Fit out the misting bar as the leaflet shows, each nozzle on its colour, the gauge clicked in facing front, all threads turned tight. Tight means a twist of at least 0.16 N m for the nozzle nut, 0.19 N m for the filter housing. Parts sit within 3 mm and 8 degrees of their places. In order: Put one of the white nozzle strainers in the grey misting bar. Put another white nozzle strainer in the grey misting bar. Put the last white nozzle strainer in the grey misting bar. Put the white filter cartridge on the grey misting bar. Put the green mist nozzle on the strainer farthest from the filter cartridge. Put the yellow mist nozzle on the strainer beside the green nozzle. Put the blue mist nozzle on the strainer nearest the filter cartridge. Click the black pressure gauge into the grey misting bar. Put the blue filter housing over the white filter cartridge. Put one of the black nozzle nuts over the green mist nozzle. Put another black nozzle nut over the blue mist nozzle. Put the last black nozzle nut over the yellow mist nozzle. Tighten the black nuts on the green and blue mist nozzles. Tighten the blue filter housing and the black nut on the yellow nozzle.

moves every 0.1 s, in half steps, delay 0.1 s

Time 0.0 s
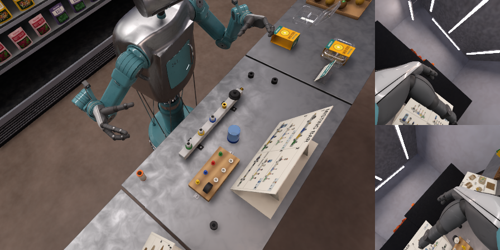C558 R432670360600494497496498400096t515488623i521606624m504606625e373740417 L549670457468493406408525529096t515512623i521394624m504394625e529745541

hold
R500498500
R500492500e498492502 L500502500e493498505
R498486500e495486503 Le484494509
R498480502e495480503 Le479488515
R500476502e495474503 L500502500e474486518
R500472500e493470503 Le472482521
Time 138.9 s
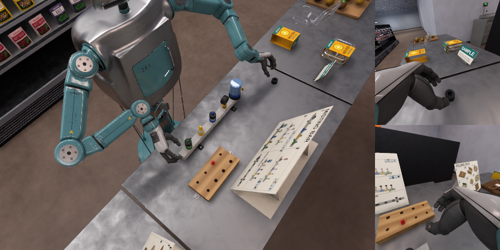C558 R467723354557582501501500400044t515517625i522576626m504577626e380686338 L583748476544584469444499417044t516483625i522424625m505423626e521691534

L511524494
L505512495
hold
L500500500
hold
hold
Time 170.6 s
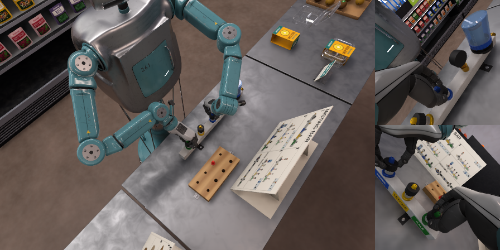C558 R476743374500600500582500443025t515526624i521567625m504565625e397694343 L505743409500600500548500412024t516474624i521435626m504434625e522671450

R500500498498530502500 L498500498500528500500
R500500498
hold
Rt503510498i500496499m500498499 Lt499491498i500508498m500503499
R502500498500498502500t501504500i500499500m500499500 L496498499t500497499i500503499m500501499
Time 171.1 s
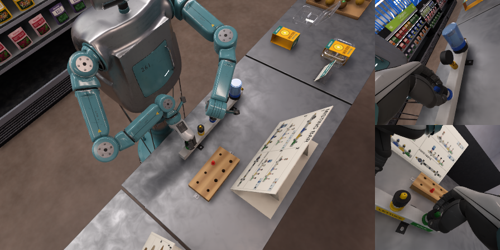C558 R476743374501600500560499420025t514526624i521567625m504565625e403700348 L505743409500600500520500402024t514474624i521435626m504434625e519670447

Rt500499500i500501500m500501500 L496498499500498498500t500501500i500499500m500499500
Rt500499500 Lt500501500
R500502498500494502500t500499500i500502500m500502500 L496500499500494500500t500502500i499498500m500498500
R498502500502458502500t501499500i500503500m500503500e475472471 L496500499500460500500t500502500i499498500m500497500e510502510
R498502500502418502500t501497499i500504500m500504500 L498500500500418500500t500505500i500495499m500495500
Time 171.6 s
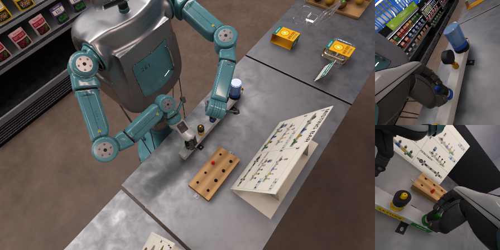C558 R477743374500600500565500424030t513522625i521568625m504567625e403700348 L504743409500600500525500403029t515476624i521432626m504432625e519670447

R498502500500398502500i500502500 L500500500500396500500i500494499
R498500502500392502500m500502500e445430458 L500500502500394500500t500502500i500496499e544510561
R498500502502392502500i500501500m500503500 L500500502500396500500m500499500
R498500500504396501500t500501500e490424468 L500500500498398500500
R498500498502406498500 L500500500498406502500
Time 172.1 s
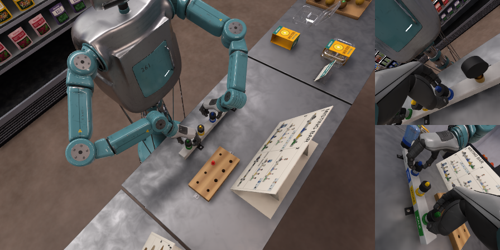C558 R476743374498600499600502507036t514520624i521571625m504572625e391684337 L504743409501600500593499463037t515480624i521427625m504427625e528673460

R501498496502416498500i500501500 L500500500500418502500i500501500e532498571
R500500498502422500500 L500500502500424500500
R500500498502424500500 L500500500500424500500
R500500500500422500500t501500500 L500500500498422502500
R502498500500422500500 L500500500498422500500e518478556
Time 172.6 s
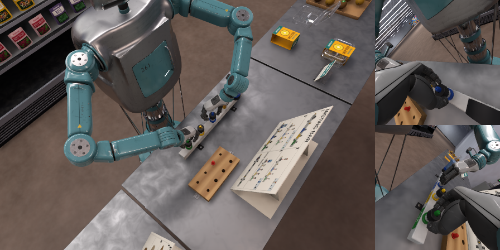C558 R476743374499600499567501574037t514521624i521572625m504573625e397672333 L504743408501600500593499537037t515480624i521427625m504427625e537672479

R500498502502426500500 L500500500500426500500e516462537
R500500502502430500500 L498500500500432500500
R500500500500432500500 L498500500500434502500e507484528
R500500500500432500500 L498500500500434502500e500524536
R500500500500434500500 L498500500500434502500e490560543
